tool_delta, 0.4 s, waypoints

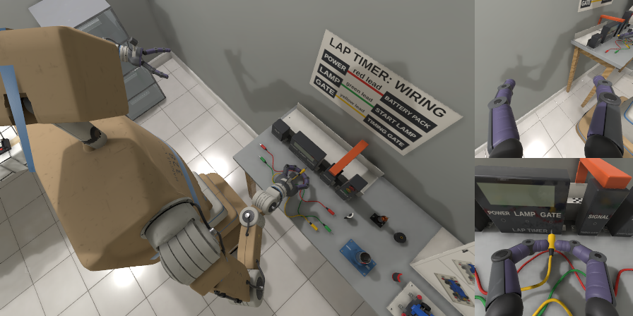R 187 880 287, 69 43 58, 65 1 -76, 6, tips 0 -15 129, 0 8 131. L -369 720 744, 91 41 4, 6 -2 -100, 126, tips 0 75 146, 0 -74 147. Base. Camera 917, -8 92 38, 100 9 0

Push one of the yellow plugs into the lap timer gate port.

R501499500500500500494t500508497i500487491 L500500500500500500500 B500501500
